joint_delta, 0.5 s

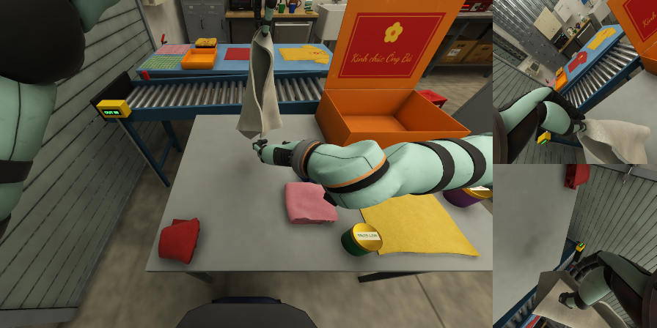R joints 90 65 -64 142 55 -79 19, 498 -69 201, 90 -13 -42, 7 99 -15, 34, tips 12 16 104, 18 63 105, 3 63 105. L joints 136 24 -74 49 114 -115 99, 625 -37 398, 6 1 -100, -98 -17 -6, 0, tips 11 -29 105, 18 -41 105, 3 -43 106. Torso joints 150. Base. Head 0 36. Camera 212 -1 475, 64 0 -77, 0 -100 0

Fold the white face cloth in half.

R449433476483367433552501t500499500i500500500m500500500 L500500500500500500500499t508457473i496527483m503515490 B500500500
